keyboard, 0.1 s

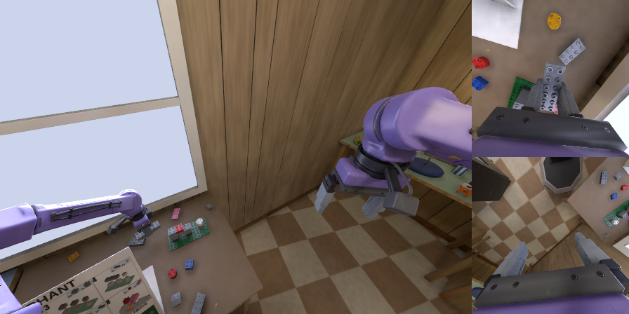R 242 305 207, 0 100 0, -99 0 13, 94. L -394 688 354, -1 100 0, -66 -1 75, 31. Base. Camera 794, 0 61 79, 100 0 0

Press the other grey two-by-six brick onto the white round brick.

L> d26 r5 w7 e2 x11
